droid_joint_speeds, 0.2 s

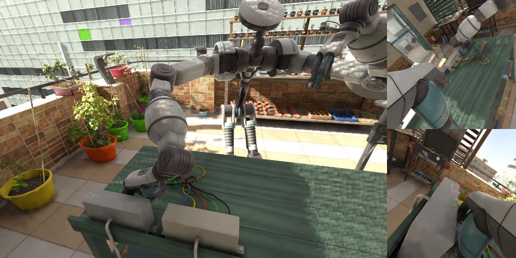R joints 114 49 -113 63 -118 97 -49, 778 -656 44, -3 -18 -98, -40 -90 18, 0, tips 23 46 132, 27 70 135, 9 56 79. L joints 101 42 -44 121 87 -92 18, 585 73 393, 0 1 -100, -58 82 1, 119, tips 22 14 152, 30 -130 154, 6 -130 154. Torso joints 467. Base. Camera 1234 -473 568, -88 5 -47, 9 100 -4

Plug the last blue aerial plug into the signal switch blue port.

[-0.01, -0.03, 0.01, -0.07, 0.00, -0.01, -0.03, 1.00, -0.004, 0.006, -0.010, 0.000, 0.004, 0.005, 0.000, 0.000, 0.000, 0.00, 0.00, 0.00, 0.00, 0.00, 0.00, 0.00, 0.00, 0.000, 0.000, 0.000, 0.000, 0.000, 0.000, 0.000, 0.000, 0.000, 0.000, 0.000, 0.000, 0.00]
